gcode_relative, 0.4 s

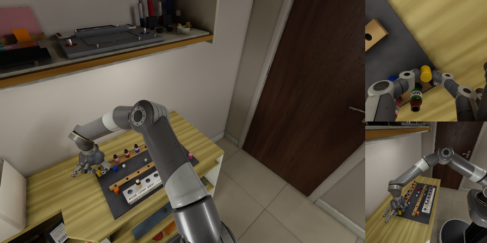R 697 202 46, 4 6 -100, 56 83 7, 18, tips 0 -22 176, 30 115 165, 0 19 178, -30 116 164. Base. Camera 11 110 841, 64 -42 -65, -56 -83 0

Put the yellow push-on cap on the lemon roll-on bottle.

G91 G1 X-33.9 Y-26.6 Z61.4 A0.0 B-0.1 C-8.9 S3.5
M100 (index) 0.0 -10.1 6.1
M100 (ring) 0.0 -9.1 5.7
